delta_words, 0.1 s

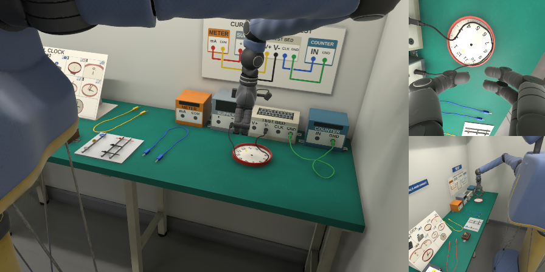R 152 538 1055, -5 100 1, -15 0 -99, 26, tips 0 -25 159, 15 24 160, -15 23 160. Base. Camera 660, 2 47 88, 100 -4 0

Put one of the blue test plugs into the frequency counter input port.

R left 60 down 3 near 2 ccw 16 tipleft 1 close 1t500500500i500500500m500500500 B500500500
